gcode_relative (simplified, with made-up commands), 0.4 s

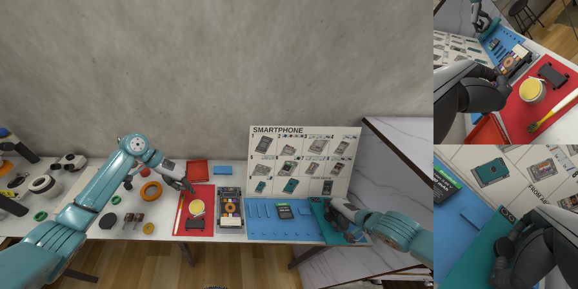R 384 -403 32, 0 0 -100, 100 2 0, 16, tips 17 26 106, 17 68 108, 6 45 62. L 450 154 111, 0 0 -100, 6 100 0, 0, tips 33 -78 95, 28 -106 124, 5 -40 64. Base. Camera 130 2 646, 72 2 -70, 3 -100 0

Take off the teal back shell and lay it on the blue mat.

T1 G91 G1 X-0.3 Y-24.9 Z-22.7 A0.0 B0.0 C0.0 S0.6
T1 M100 (thumb) -0.6 -5.4 1.3
T1 M100 (index) -1.0 6.0 2.0
